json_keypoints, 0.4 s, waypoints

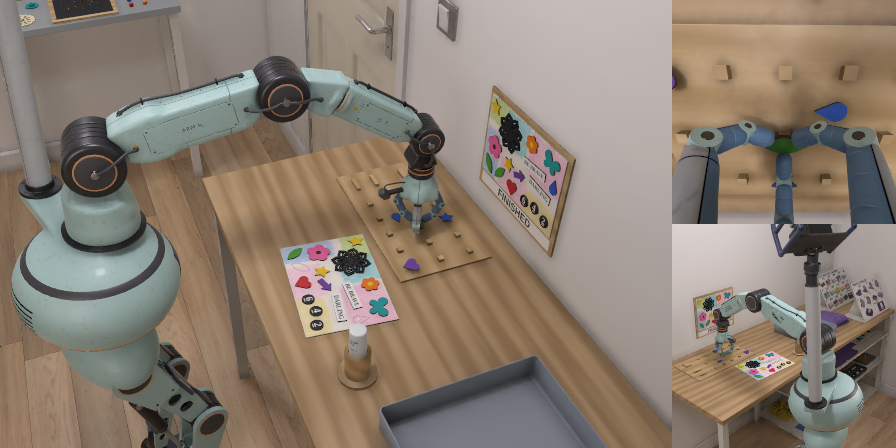R 612 -257 823, 0 0 -100, 74 67 0, 22, tips 0 -20 132, 16 9 132, -17 10 132. Base. Camera -369 -1191 1968, 47 60 -65, 78 -62 -1
{"arm": {"points": [611.7, -257.3, 943.2, 596.5, -271.6, 823.2, 627.9, -243.1, 823.3], "thumb": [0.0, -19.8, 131.8], "index": [15.8, 8.6, 131.7], "middle": [-17.2, 10.0, 132.1]}, "base": [0.0, 0.0, 0.000]}

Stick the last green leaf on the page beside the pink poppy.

{"arm": {"points": [543.2, -242.7, 969.2, 535.4, -253.5, 849.1, 552.5, -232.0, 849.2], "thumb": [0.0, -17.8, 130.8], "index": [13.2, 8.0, 130.4], "middle": [-13.2, 8.0, 130.1]}, "base": [0.2, 0.1, 0.000]}
